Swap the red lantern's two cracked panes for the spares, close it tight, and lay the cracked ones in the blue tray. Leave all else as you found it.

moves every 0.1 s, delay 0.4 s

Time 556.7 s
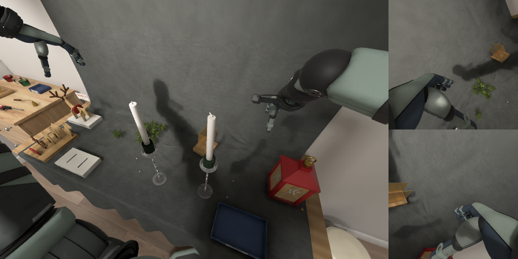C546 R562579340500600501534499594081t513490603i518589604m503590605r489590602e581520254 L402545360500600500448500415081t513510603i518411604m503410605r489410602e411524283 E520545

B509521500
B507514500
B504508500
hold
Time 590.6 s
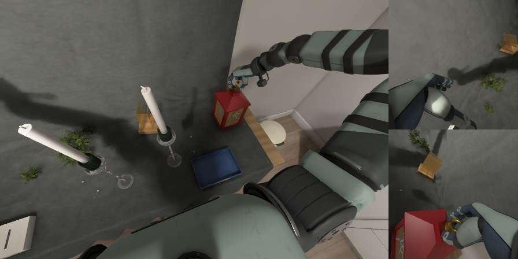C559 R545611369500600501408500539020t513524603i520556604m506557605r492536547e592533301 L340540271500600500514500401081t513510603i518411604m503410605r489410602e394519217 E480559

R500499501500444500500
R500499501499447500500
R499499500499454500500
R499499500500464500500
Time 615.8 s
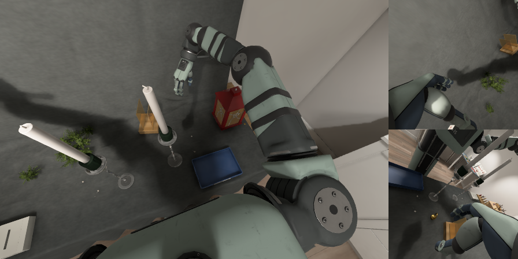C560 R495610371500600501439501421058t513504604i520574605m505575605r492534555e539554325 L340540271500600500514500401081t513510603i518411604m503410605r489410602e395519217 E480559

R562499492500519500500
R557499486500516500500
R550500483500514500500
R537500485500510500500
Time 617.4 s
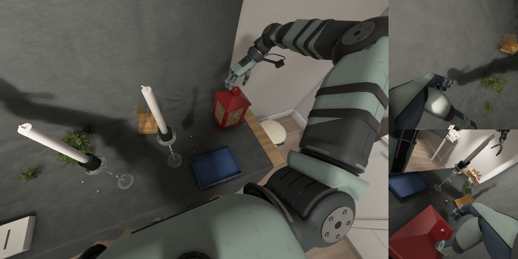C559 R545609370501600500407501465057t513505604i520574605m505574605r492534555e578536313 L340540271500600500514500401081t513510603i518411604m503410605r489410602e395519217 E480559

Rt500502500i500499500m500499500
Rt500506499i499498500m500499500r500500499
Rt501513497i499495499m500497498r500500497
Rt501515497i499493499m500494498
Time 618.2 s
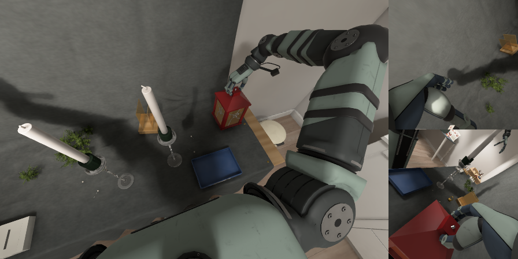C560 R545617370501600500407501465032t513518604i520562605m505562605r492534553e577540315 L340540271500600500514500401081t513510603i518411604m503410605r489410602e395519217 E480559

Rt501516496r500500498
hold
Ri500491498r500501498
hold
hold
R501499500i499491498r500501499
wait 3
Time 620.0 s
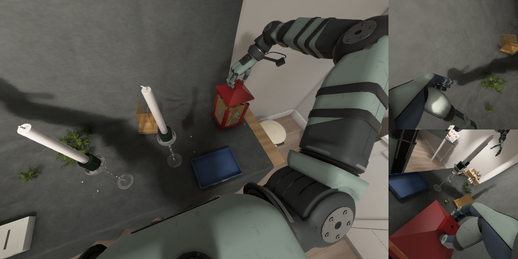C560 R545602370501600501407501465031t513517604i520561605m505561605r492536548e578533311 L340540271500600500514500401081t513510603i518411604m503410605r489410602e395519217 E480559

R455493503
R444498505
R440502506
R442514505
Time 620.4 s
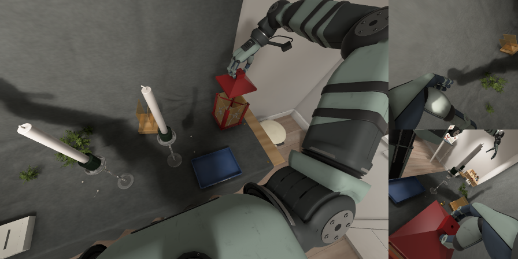C560 R541592370500600501406501465031t513517604i520561605m505561605r492536548e574531311 L340540271500600500514500401081t513510603i518411604m503410605r489410602e394519217 E480559

R449528504
R461542503
R472553502501501501500
R480559502
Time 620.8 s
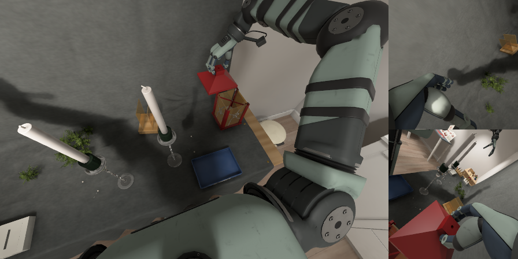C560 R517592373501600500406501465031t513517604i520561605m505561605r492536548e562534317 L340540271500600500514500401081t513510603i518411604m503410605r489410602e395519217 E480559

R484560501
R486560501
R487559500
R490551500
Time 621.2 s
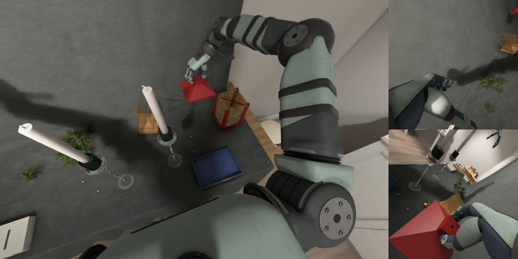C560 R500612375501600500406501466031t512517604i520561605m505561605r492536548e553545323 L340540270500600500514500401081t513510603i518411604m503410605r489410602e395519217 E480559

R493541500
R497529499
R500520498
R501514499
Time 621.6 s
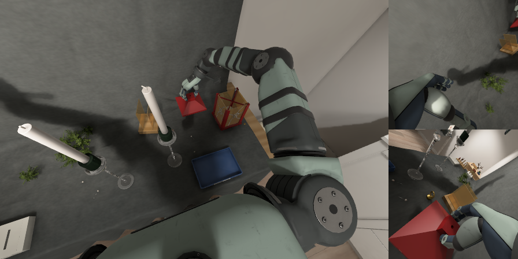C560 R494638375500600500406500466031t512517604i520561605m505561605r492536548e546563327 L340540270500600500514500401081t513510603i518411604m503410605r489410602e395519216 E480559

R501514499
R501514499
R501513499
R502507499
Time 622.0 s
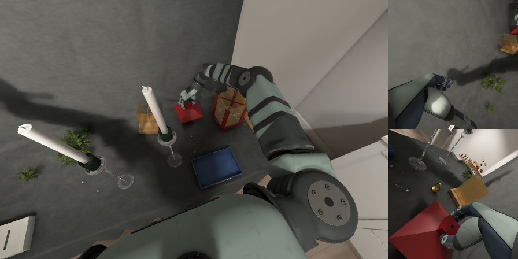C560 R492650376500600500406500466031t512517604i520561605m505561605r492536548e543572327 L340540270500600500514500401081t513510603i518411604m503410605r489410602e395519216 E480559

hold
hold
hold
Rt502516497m500494499r500501499
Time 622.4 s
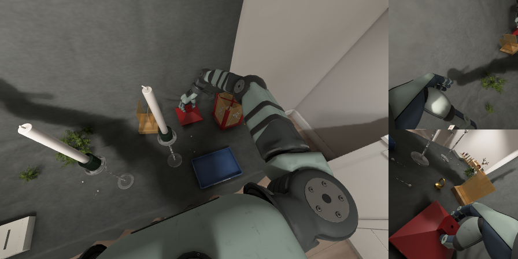C560 R492656376500600500406500466031t512517604i520561605m505561605r492536548e541578327 L340540270500600500514500401081t513510603i518411604m503410605r489410602e395519217 E480559

R502500498500499500500t502515497
Rt502514497i499492498m500495499
Rt502512498
Rt501511498i499493499m500496499
R502498498500499500500t501510498
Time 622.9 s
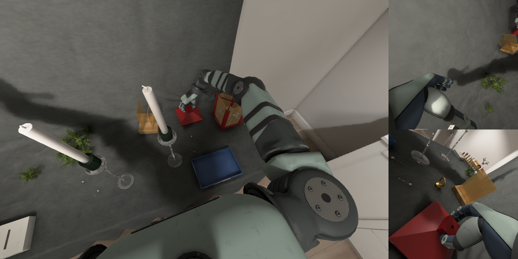C560 R492656376500600501406500466031t512517604i520561605m505561605r492536547e541578327 L340540271500600500514500401081t513510603i518411604m503410605r489410602e395519217 E480559

R502489498
R502480497500501500500
R504473490501505500500m500497499
R508473480502508500500t501509499i500494499
R510473475503510501500
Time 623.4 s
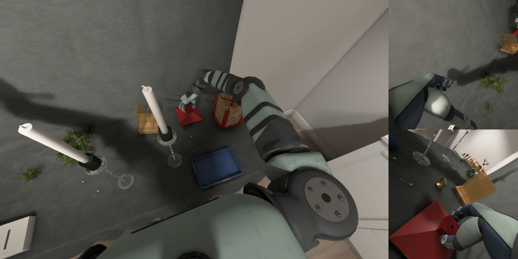C560 R492655375500600500407500465032t513517604i519561605m505561605r492537547e542576327 L340540270500600500514500401081t513510603i518411604m503410605r489410602e395519217 E480559

R512473470503513501500
R515474465503516501500t501509499i499495499m500497500
R519473462504519501500t501507499m500498500
R527469461505525500500t501506499i499496499r500499501
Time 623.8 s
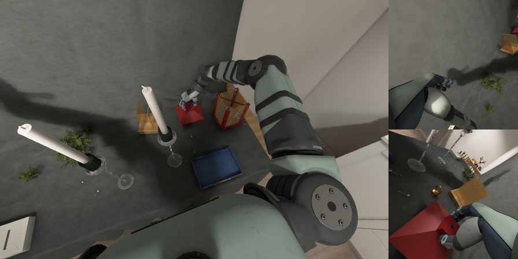C560 R494644369500600503403501475032t513517605i520561605m505562605r492537547e550556326 L340540270500600500514500401081t513510603i518411604m503410605r489410602e395519216 E480559

R534465462506530499500t501505499m500499499
R540464466507532498500t501504499i500497499r500499502
R544466473507533497500t500505499r500499502
R547472483506535496500t500509498i500495499m500497499e518468459
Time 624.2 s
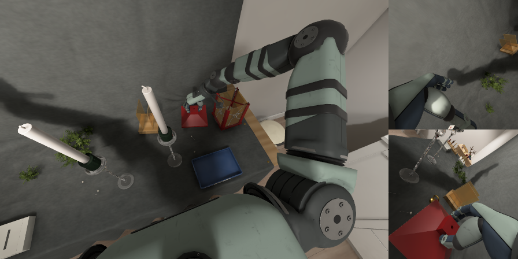C560 R503632354501600510400501505032t513517605i519561605m505562606r492536547e566536317 L340540270500600500514500401081t513510603i518411604m503410605r489410602e395519216 E480559

R549481495506535495500t501514497i499493499m500494499e504473467
R551493509506535494500t503519496i499491498m499489497r500501499
R550505520505534494500t500496501i500503501m500500501r500500501e477487500
R546514527504529494500r500499505e471496515
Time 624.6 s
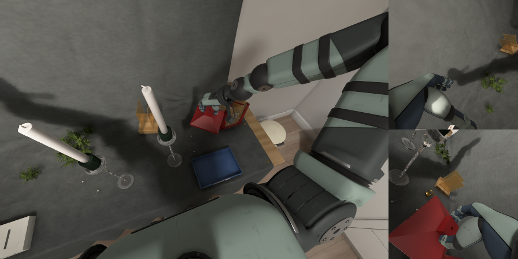C559 R521618344511598517415500552036t512515604i520562605m506565605r492535549e580520299 L340540271500600500514500401081t513510603i518411604m503410605r489410602e394519217 E480559

R531513522502519495500r500499505e479503516
R513507509501508498500m500502500r500499505e490503509
Rm500501500
hold
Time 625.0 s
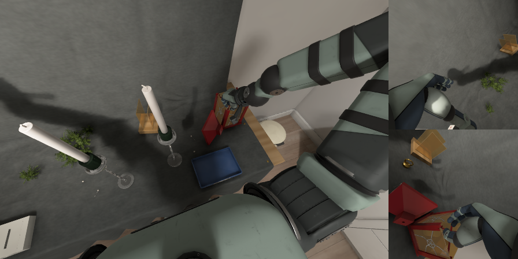C559 R542619351526595515449500586023t513523603i519558605m505559605r492535550e574515297 L340540271500600500514500401081t513510603i518411604m503410605r489410602e395519218 E480559

hold
hold
hold
R494495500501496501500t500497500i500503500m500503500
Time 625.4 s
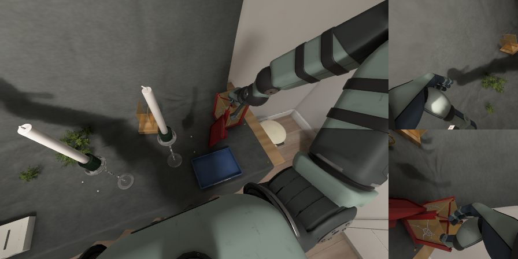C559 R545621353529595514456500590029t513518604i519560605m505560605r492534555e572516298 L340540271500600500514500401081t513510603i518411604m503410605r489410602e395519217 E480559

R485489500502492502500t500494500i500506500m500506500
R474482499503485504500t500494500
R466478498505479505500
R466478496506473507500
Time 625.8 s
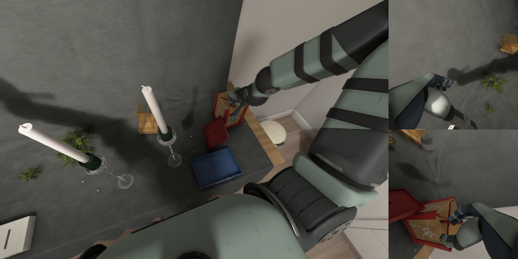C560 R544620353529595515454500589030t513518604i519561605m505561605r492534555e572515298 L340540271500600500514500401081t513510603i518411604m503410605r489410602e395519217 E480559

R471482494505469509500
R482489492504468510500
R494498489503468511500
R507512485502467512500
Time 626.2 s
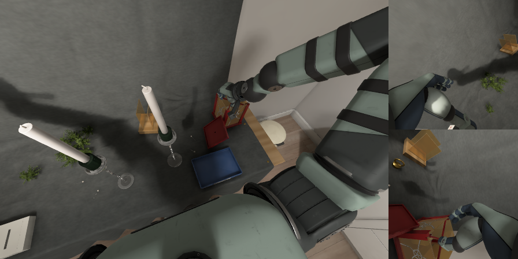C559 R530611353516595528430490571041t512512604i520566605m505566605r492534555e579516294 L340540271500600500514500401081t513510603i518411604m503410605r489410602e395519217 E480559

R516525482501467512500e535542500
R524537482500471510500e514530510
R529544482500475508500e505527516
R529544484500480506500
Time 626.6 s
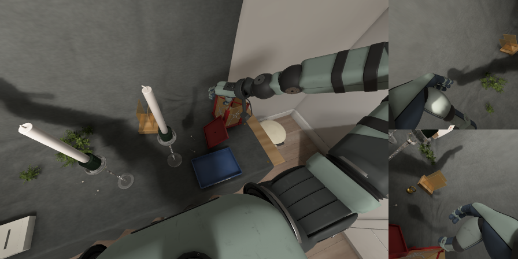C559 R525611349486593533408475531041t512512604i520566605m505567605r492534555e599530290 L340540271500600500514500401081t513510603i518411604m503410605r489410602e395519217 E480559

R526538486499485505500
R520528489499490503500
R513518493499494502500
R506509496499497501500
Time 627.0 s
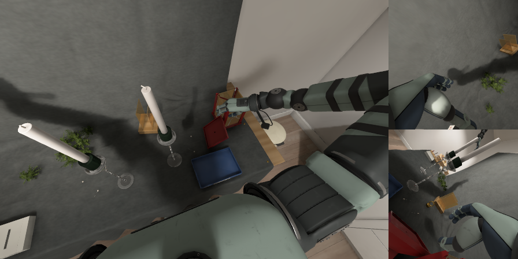C559 R535628341464590524407464495041t512512604i520566605m505567605r492534555e604543295 L340540271500600500514500401081t513510603i518411604m503410605r489410602e394519217 E480559

R502503498
hold
hold
R496506500501500500500t500503500i500498500m500498500
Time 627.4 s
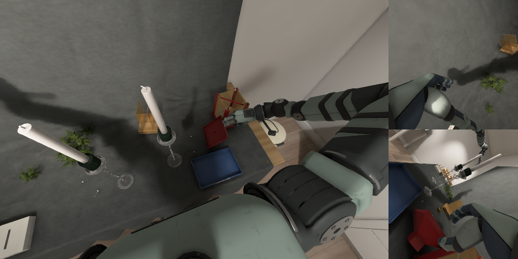C559 R541637338458589518409460485041t512512604i520566605m505567605r492534555e606551297 L340540271500600500514500401081t513510603i518411604m503410605r489410602e394519217 E480559

R491513501502500500500t500506500i500495500m500495500
R491516502m500495500
R493515502t500505500i500495500m500495500
R494513502t500505499m500498499
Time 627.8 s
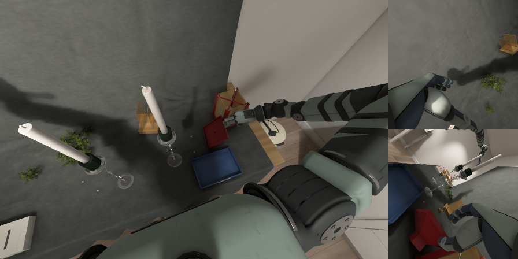C559 R540638338458589519409460485041t512513604i519566605m505566605r492534555e606552298 L340540271500600500514500401081t513510603i518411604m503410605r489410602e394519217 E480559

R494511502t500499500m500499500
R497507500t500501500i500498500m500498500
R499502499t501507499i500495499m500495499r500500499
Rt500501500i500499500m500499500r500500501
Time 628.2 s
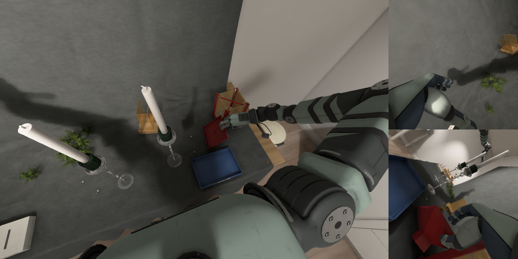C559 R537645340458589519409461485029t513519604i519560605m505561605r492534555e604558301 L340540271500600500514500401081t513510603i518411604m503410605r489410602e394519217 E480559

Rt500499500i500501500
Rt500498501i500500501m500500501r500500501
Rt500502500i500495500m500496500
Rt500504500m500495500
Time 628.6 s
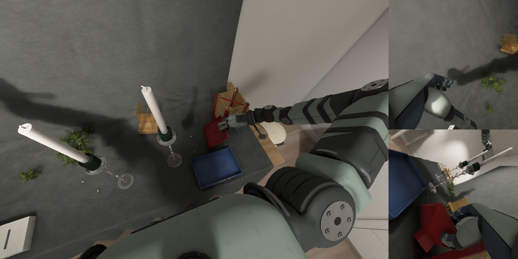C559 R536647340458589519409461485021t513523604i519557605m505557605r492534555e603559302 L340540271500600500514500401081t513510603i518411604m503410605r489410602e394519217 E480559

Rt500504500i500493500m500495500
Rt500504500i500495500m500495500
Ri500495500m500495500
Rt500503500i500494500m500495500
Rt500503500i500494500m500495500
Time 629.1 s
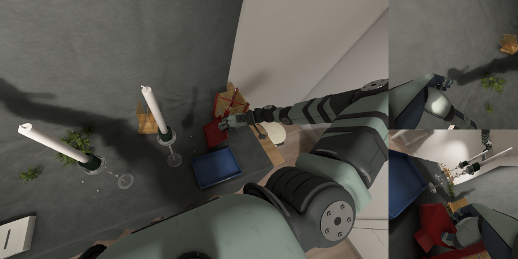C559 R536647340458589519409461485018t513523604i520554605m505555605r492534556e603559302 L340540271500600500514500401081t513510603i518411604m503410605r489410602e394519217 E480559

Rt500504500i500499499m500495500
Rt500499500i500500499m500495500
Rt500501500i500499499
Rt500508498i499492499m500497498r500500499
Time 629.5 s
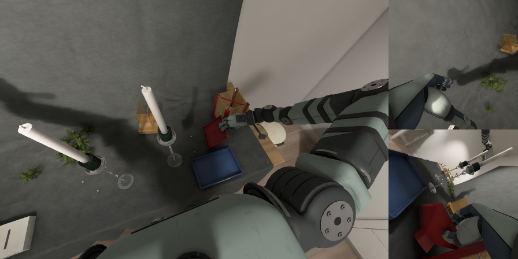C559 R536647340458589519409461485010t513526604i520548606m505549605r492534556e603559302 L340540271500600500514500401081t513510603i518411604m503410605r489410602e394519217 E480559

Rt501517495i498489497m499494496r500500497
Rt502522492i497488496m499492495
Ri497488495
Ri497487495m499491496r500500498
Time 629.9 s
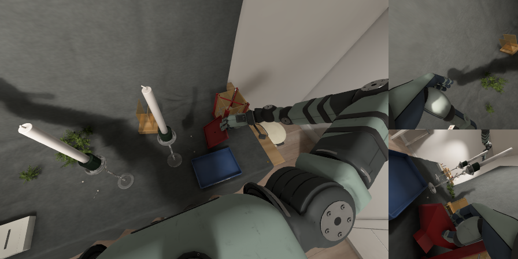C559 R536647340458589520409461485009t513525605i520548606m506546606r492534556e603559303 L340540271500600500514500401081t513510603i518411604m503410605r489410602e394519217 E480559

Rr500500498
Rr500500498
hold
R500499499r500500498
R497494498
R492487496
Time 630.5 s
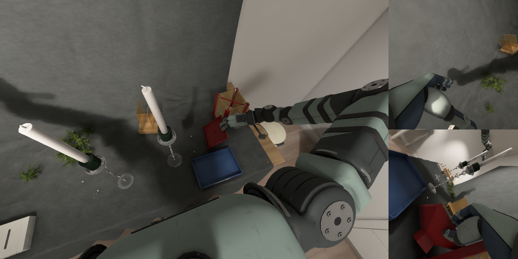C559 R536647340458589519409460485005t512528604i519546606m504545605r492534551e603559303 L340540271500600500514500401081t513510603i518411604m503410605r489410602e394519217 E480559

R489481494501499499500t503521492r500501498
R487480494501498498500
R483481498502494494500
R480484503503489489500e475474515
R478486507504485486500r500501499
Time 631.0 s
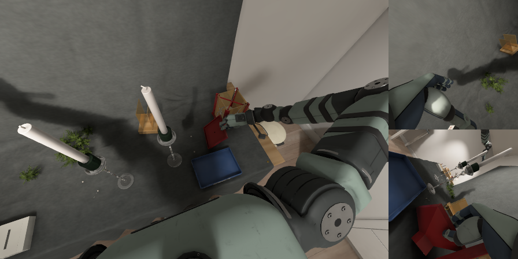C560 R533643339458589519409461485005t512528604i519545606m504544605r492534550e603555301 L340540271500600500514500401081t513510603i518411604m503410605r489410602e394519217 E480559

R478489508505484484500
R478489508506484484500
R478489508507484484500
R479491509509484485500
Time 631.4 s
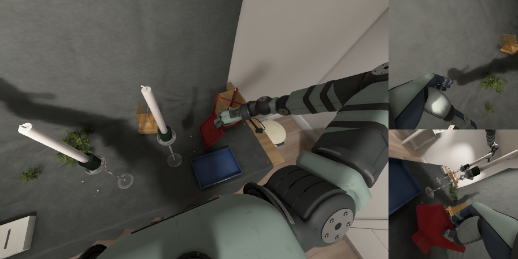C559 R526636339467593518408473473005t512527605i519545606m504544605r492535548e593544307 L340540271500600500514500401081t513510603i518411604m503410605r489410602e394519217 E480559

R481492511510484486500
R482494514510484486500
R484495516511484486500
R485497519512484487500
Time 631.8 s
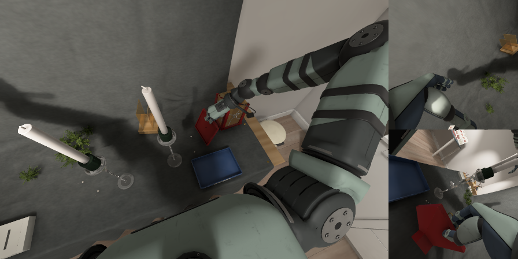C560 R517632343486597522414498450005t512528605i519545606m504544605r492536547e573533313 L340540271500600500514500401081t513510603i518411604m503410605r489410602e395519217 E480559

R487498522513484488500
R489500524514484489500
R490501525514484490500
R491502526515484491500
